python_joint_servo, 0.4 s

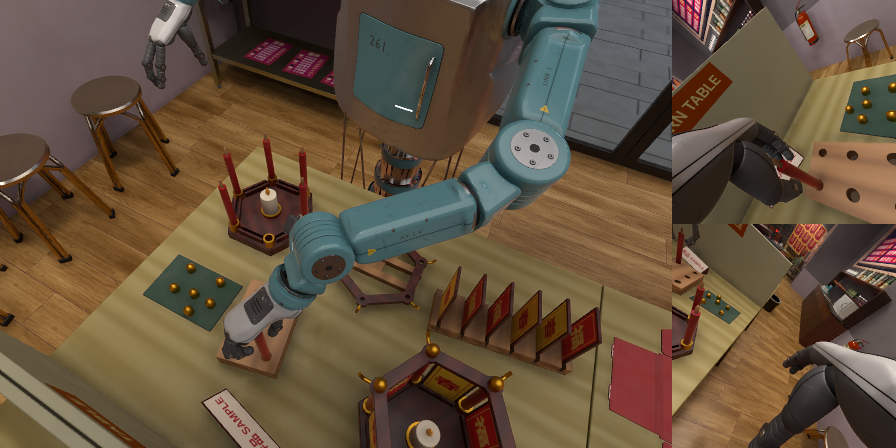R joints 19 104 -24 133 63 -47 53, 400 -380 1035, 0 0 -100, 100 0 0, 96, tips 15 -12 123, 24 105 124, 6 106 125. L joints 79 23 -81 56 64 -48 20, 676 163 929, 0 0 -100, -95 30 0, 28, tips 14 -25 124, 24 -68 126, 7 -69 126. Torso joints 343. Base. Camera 762 377 1500, -47 -38 -80, -66 75 3
right.servo_j([0.336, 1.814, -0.421, 2.317, 1.101, -0.818, 0.933])
right.gripper.move(0.096)
right.move_thumb(0.015, -0.012, 0.123)
right.move_index(0.024, 0.105, 0.124)
right.move_middle(0.006, 0.106, 0.125)
left.servo_j([1.375, 0.405, -1.408, 0.976, 1.114, -0.834, 0.349])
left.gripper.move(0.028)
left.move_thumb(0.014, -0.025, 0.124)
left.move_index(0.024, -0.068, 0.126)
left.move_middle(0.007, -0.069, 0.126)
torso.move(0.343)
base.move(0.000, 0.000, 0.000)

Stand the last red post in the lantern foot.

left.gripper.move(0.010)
left.move_thumb(0.015, -0.034, 0.124)
left.move_index(0.024, -0.057, 0.126)
left.move_middle(0.007, -0.058, 0.126)
